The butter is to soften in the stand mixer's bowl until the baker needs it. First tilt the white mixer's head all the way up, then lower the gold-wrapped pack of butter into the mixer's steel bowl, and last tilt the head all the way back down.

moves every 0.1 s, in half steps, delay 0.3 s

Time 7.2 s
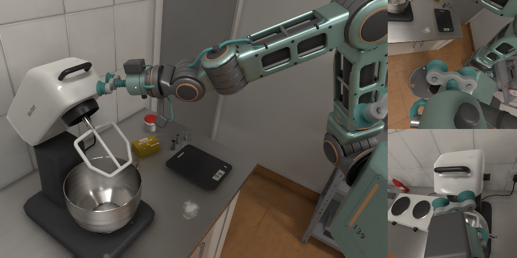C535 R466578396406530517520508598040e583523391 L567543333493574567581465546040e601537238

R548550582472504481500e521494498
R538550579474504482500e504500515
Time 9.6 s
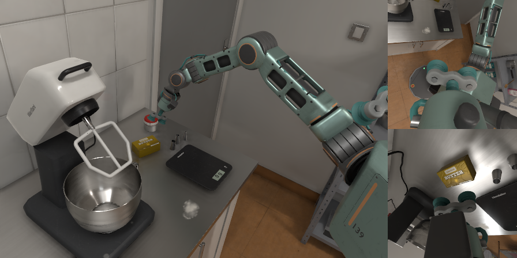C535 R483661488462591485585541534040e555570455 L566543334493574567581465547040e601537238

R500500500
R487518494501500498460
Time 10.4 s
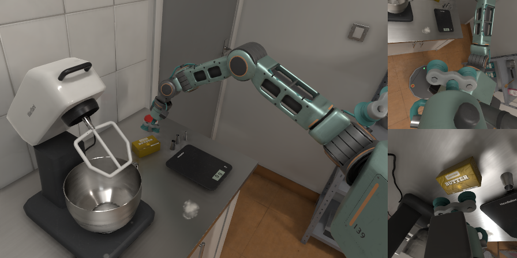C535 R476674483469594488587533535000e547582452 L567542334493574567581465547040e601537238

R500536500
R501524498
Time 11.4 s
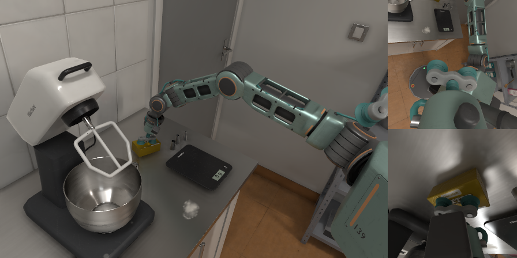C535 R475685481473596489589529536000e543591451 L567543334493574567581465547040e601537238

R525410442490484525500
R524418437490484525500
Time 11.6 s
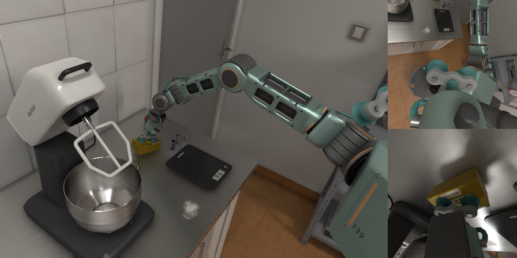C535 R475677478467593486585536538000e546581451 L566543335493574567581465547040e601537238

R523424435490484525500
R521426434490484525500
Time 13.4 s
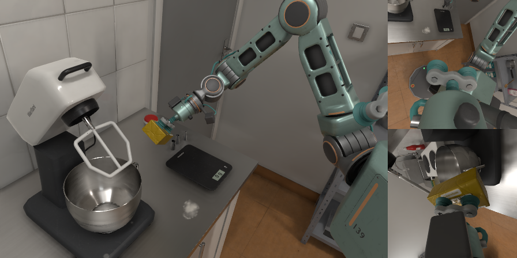C535 R492624425428553454528582550000e571536436 L567542334493574567581465547040e601537238

R483498493501500503500
R455496484505502503500
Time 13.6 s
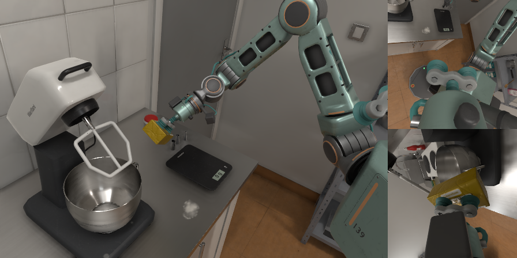C535 R493624424428552454528582550000e572536436 L567542334493574567581465547040e601537238

R437498471507502505500
R434502465
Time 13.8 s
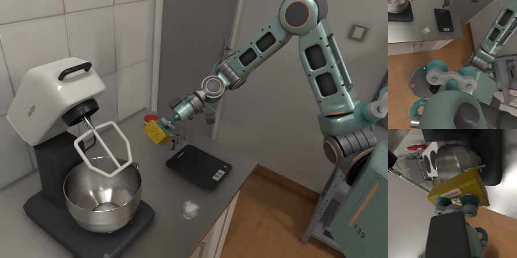C535 R491624424428552454528582550000e571537436 L567542334493574567581465547040e601537238

R440506461501502503500
R447510461
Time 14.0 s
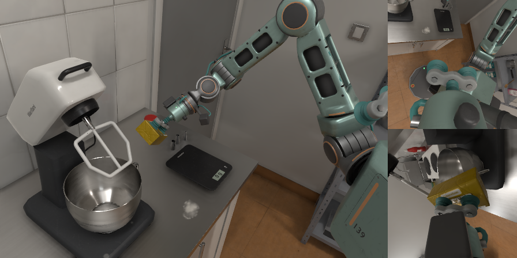C535 R484624421427553457528581552000e567537432 L567542334493574567581465547040e601537238

R453514463500502500500
R456516462
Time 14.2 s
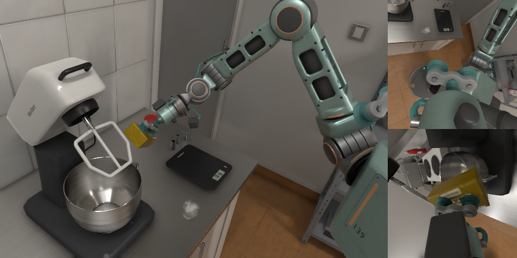C535 R478625417427553457528580553000e563539429 L567543334493574567581465547040e601537238

R458520459500502500500
R463522458500502500500e468518458
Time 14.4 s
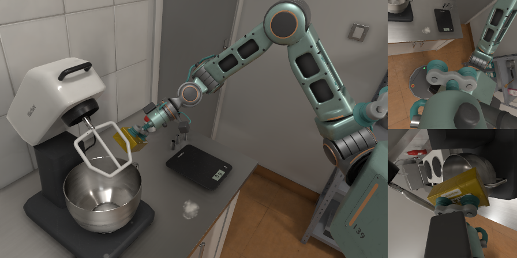C535 R472627412427554458529580553000e559541425 L567542334493574567581465547040e601537238

R471528458501502498500e468518458
R474534460502502497500e471520465
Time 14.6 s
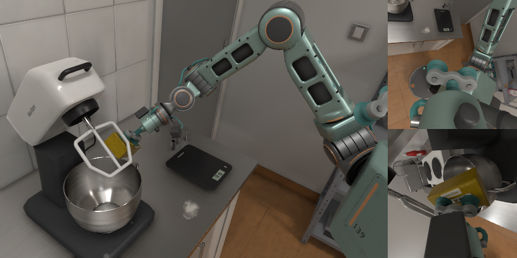C535 R467629408427555459530579553000e555543422 L567542334493574567581465547040e601537238

R477538467502504497500e473522469
R480542472503504495500e474524470
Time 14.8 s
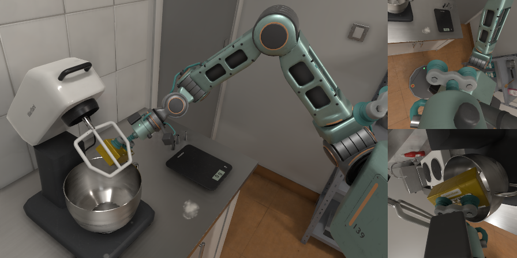C535 R464632403428556460532578553000e551545417 L567542334493574567581465547040e601537238

R483544479505502493500e477526474
R485548483505502493500e475528476
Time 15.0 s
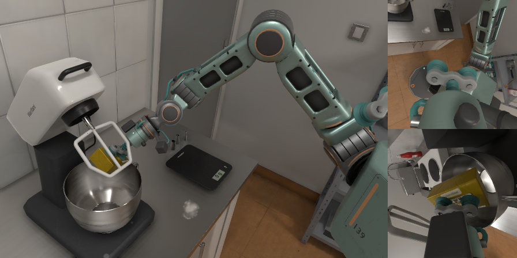C535 R461637399428559462534577554000e548548413 L567542334493574567581465547040e601537238

R486548485505504493500e477528477
R486548488506504492500e479528478
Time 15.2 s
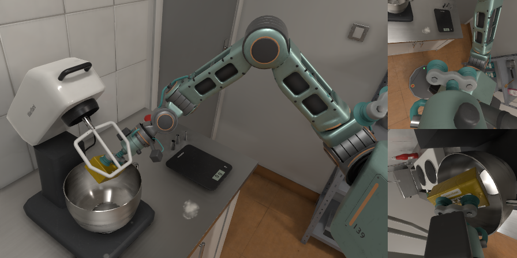C535 R459642397430562464537574556000e545551409 L567542334493574567581465547040e601537238

R490544490504504491500e481526482
R490540493504504491500e482524483
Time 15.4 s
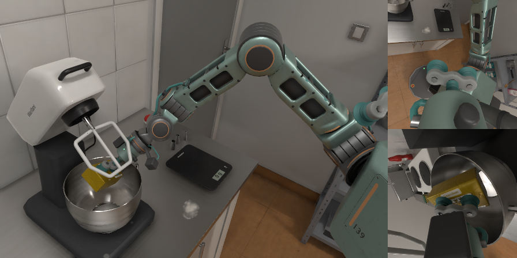C535 R458648395432565467541572556000e542554407 L567542334493574567581465547040e601537238

R491536496506502492500e483526486
R493534495505502493500e486524488
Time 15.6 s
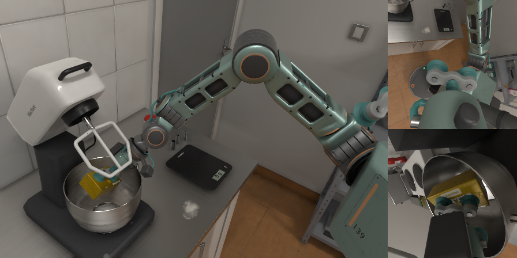C535 R456653394434569469545569557000e540557404 L567542334493574567581465547040e601537238

R493530495502502494500e487522491
R494528498502502494500e487522491
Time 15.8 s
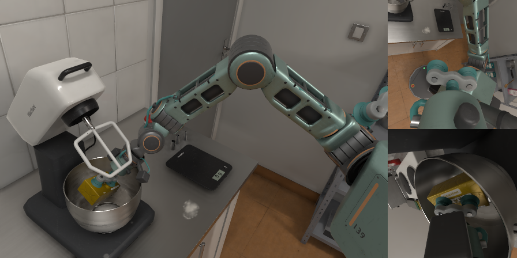C535 R455657394437572472548565559000e538560402 L567542334493574567581465547040e601537238

R494522498502502497500e492516494
hold
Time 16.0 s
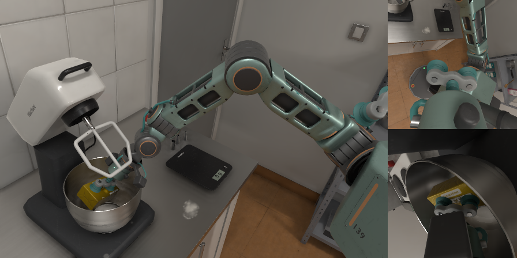C535 R454661393439574474551563559000e537563401 L567542334493574567581465547040e601537238

R500500500
hold
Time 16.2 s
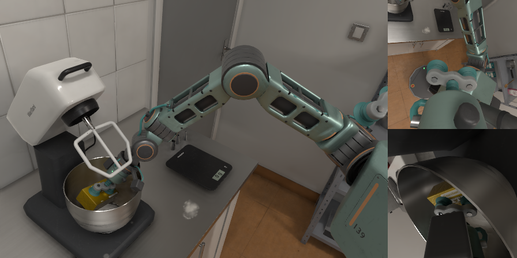C535 R454663393440576475553561559000e536565400 L567542334493574567581465547040e601537238

hold
R500500500500500500530
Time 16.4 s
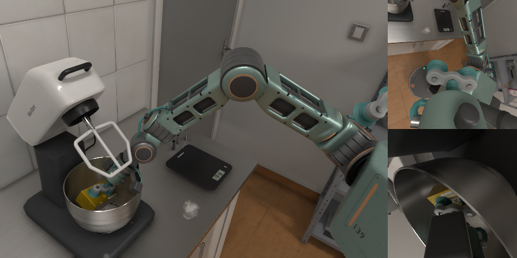C535 R453664393440576476553561559000e535565400 L567542334493574567581465547040e601537238

hold
hold
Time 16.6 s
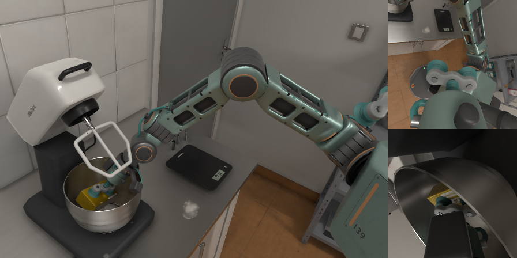C535 R454664393440576475553561559000e535565400 L567542334493574567581465547040e601537238

hold
hold
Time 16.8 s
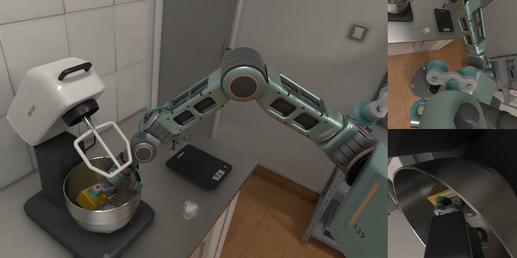C535 R454664393441577476553560560040e535565399 L567542334493574567581465547040e601537238

hold
R504486501498498503500
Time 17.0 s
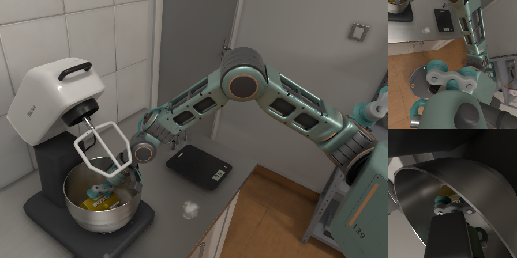C535 R453664393440576476553560560040e535565400 L567542334493574567581465547040e601537238

R509462504494496508500
R514442507493496514500
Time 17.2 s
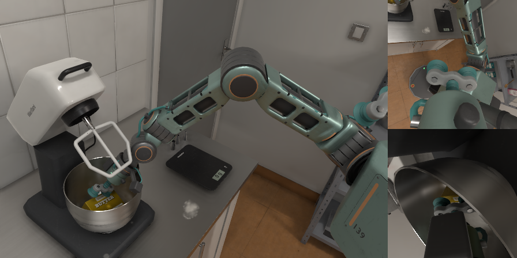C535 R454664393440576476553561559040e535565400 L567542334493574567581465547040e601537238

R518434510490496518500
R518432512491494516500
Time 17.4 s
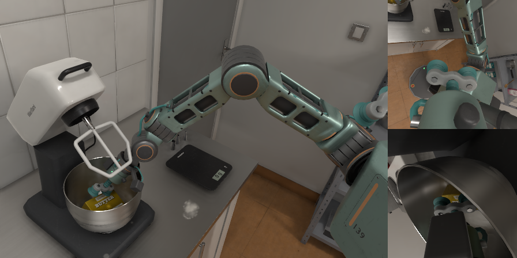C535 R454660393438574473550563559040e537562401 L566543334493574567581465547040e601537238

R519434515493494514500
R520436521491494513500
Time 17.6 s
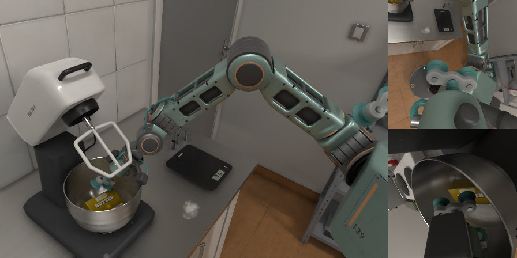C535 R456653394434569470545568557040e540557404 L567542334493574567581465547040e601537238

R521438526491494513500
R526440537492496512500
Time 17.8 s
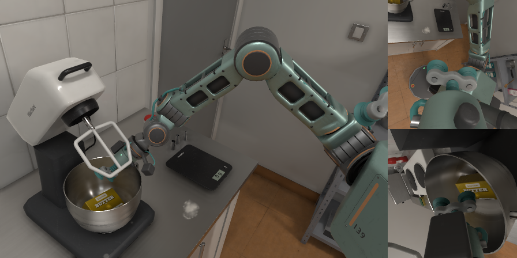C535 R458645396431564466540572556040e544552408 L567542334493574567581465547040e601537238

R533448547494496508500
R543454554497496505500
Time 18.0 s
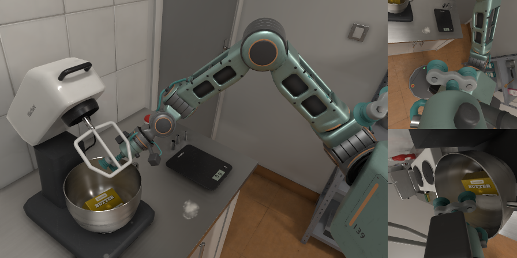C535 R461638399429559463535576555040e547548413 L567543334493574567581465547040e601537238

R552462558498496503500
R561470559498496503500e544476545
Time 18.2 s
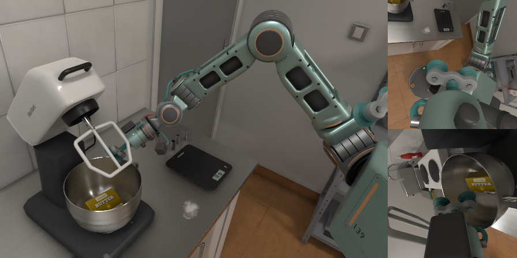C535 R464632404427556461531579553040e552545418 L567542334493574567581465547040e601537238

R571478556498496503500
R580482553
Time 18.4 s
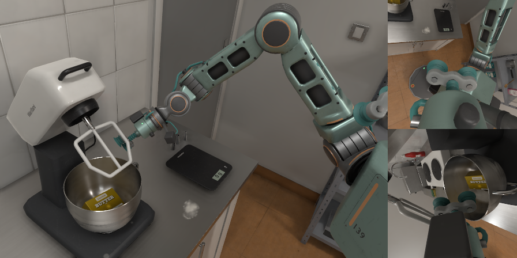C535 R470628410427555459530579553040e557542423 L567542334493574567581465547040e601537238

R589486551
R569492538500498500500
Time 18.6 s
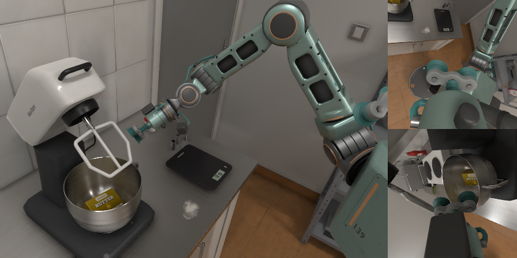C535 R478625417426553458528580553040e562539428 L567542334493574567581465547040e601537238

R534498518
hold
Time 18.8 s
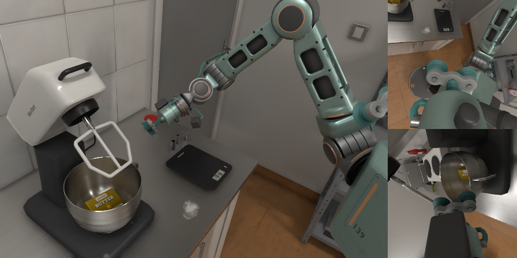C535 R487623422426553458527581553040e569536432 L567542334493574567581465547040e601537238

hold
hold
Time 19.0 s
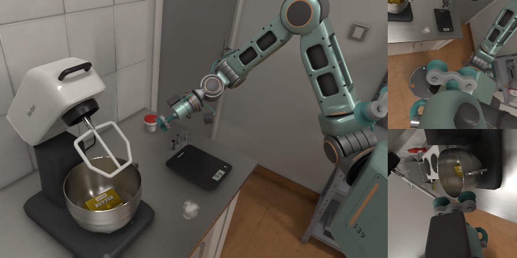C535 R492623425426552457526581553040e572535435 L567542334493574567581465547040e601537238

hold
R503498499
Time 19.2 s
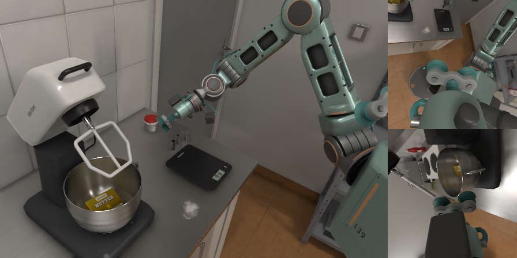C535 R491623425427553457527581553040e572535435 L567542334493574567581465547040e601537238

R504498501
R502498501
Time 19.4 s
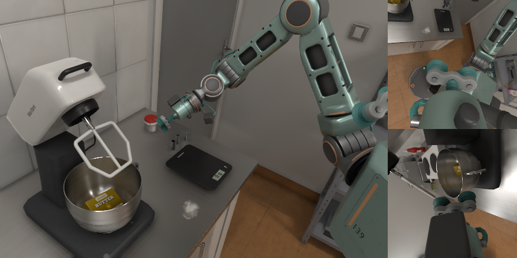C535 R491623425427553457527581553040e572535435 L567543334493574567581465547040e601537238

hold
hold
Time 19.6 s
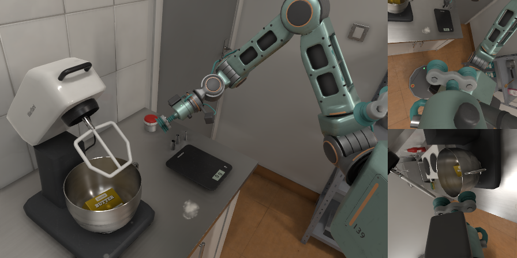C535 R492623425427553457527581553040e572535435 L567542334493574567581465547040e601537238

hold
R513458487511502512500e518470456
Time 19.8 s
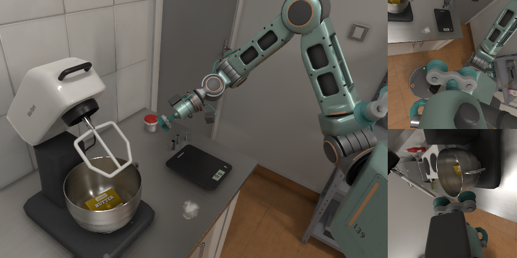C535 R492623425427553457527581553040e572535435 L567542334493574567581465547040e601537238

R524418475523504523500e549444422
R524402465529504525500e565440413
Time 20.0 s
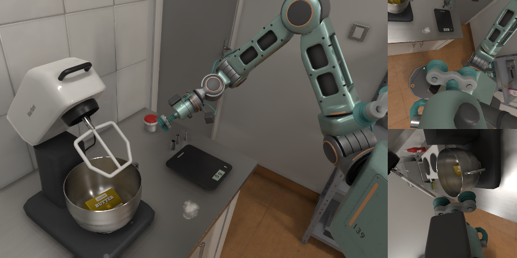C535 R492623425427553457527581553040e572535435 L567542334493574567581465547040e601537238

R516398463529504525500e565448409
R503400463529504525500
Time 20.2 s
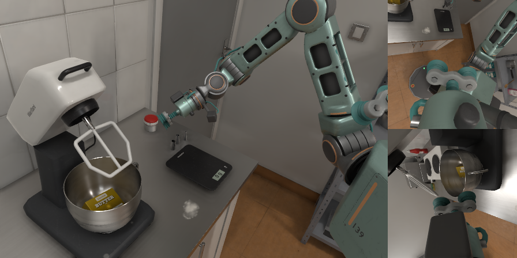C535 R494614423422550462521578559040e577529426 L566543335493574567581465547040e601537238

R489406466530506523500
R478408465531508522500
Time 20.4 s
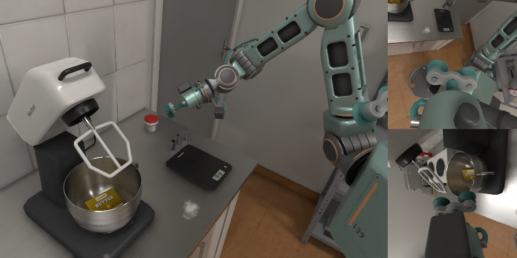C535 R496603418417546469515573567040e584523416 L567542334493574567581465547040e601537238

R468408461531508522500
R459412457532508520500
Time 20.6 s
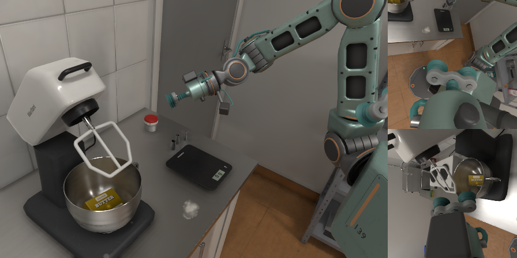C535 R495593415412541476510565575040e590520405 L567542334493574567581465547040e601537238

R451420459534508518500e503518393
R437428464532510517500
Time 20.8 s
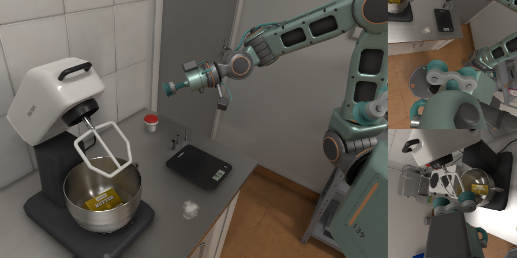C535 R492583411408537483508556582040e595519392 L567543334493574567581465547040e601537238

R428436467532510517500e481526429
R418448471533512515500e475518466
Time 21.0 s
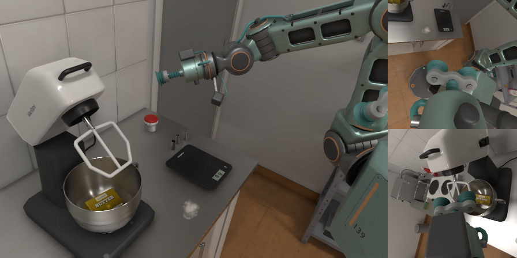C535 R487574406406532491507546589040e595520381 L567542334493574567581465547040e601537238

R412458476533512515500e464512492
R407470480534514514500e447514507
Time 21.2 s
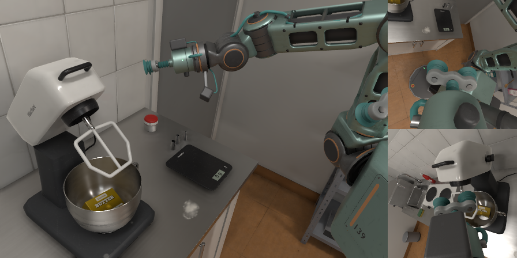C535 R479566402404527498507535593040e593523373 L567542334493574567581465547040e601537238

R403486486533516513500e430524510
R403504496529514510500e418538499
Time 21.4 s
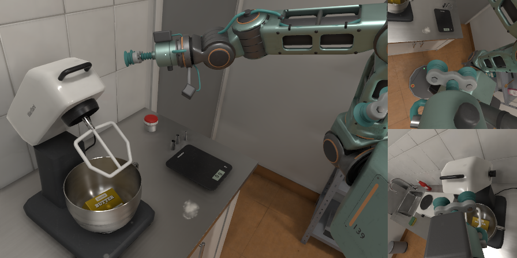C535 R469561399402521505510523597040e589525372 L567542334493574567581465547040e601537238

R407522504524512507500e414544502
R429534507514508505500e431534516
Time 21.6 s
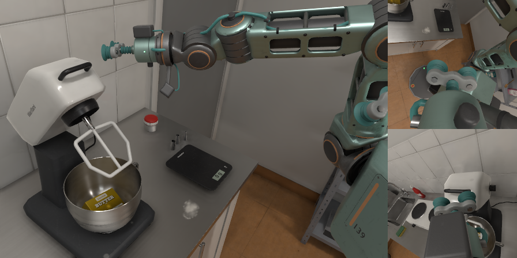C535 R458559397402516513514511598040e582527373 L567542334493574567581465547040e601537238

R461542507e454522517
R503542495500498500500
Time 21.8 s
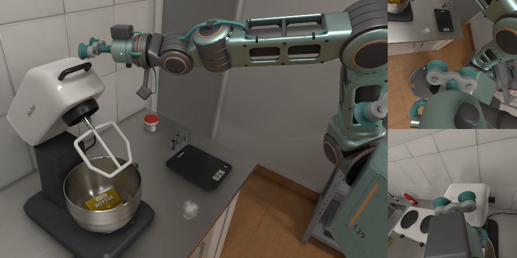C535 R448561397402512518518502598040e573532373 L567542334493574567581465547040e601537238

R539542478499496497500e517488497
R558554462499496494500e529482496
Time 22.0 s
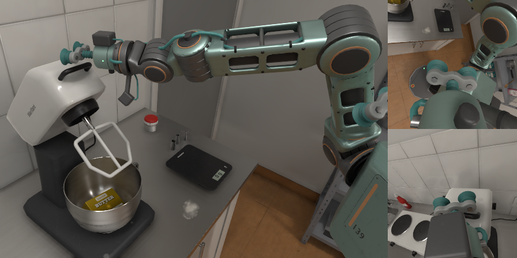C535 R442566397402511519519501598040e567534374 L566543334493574567581465547040e601537238

R560570459500496493500e529484503
R556578461500494490500e523486506
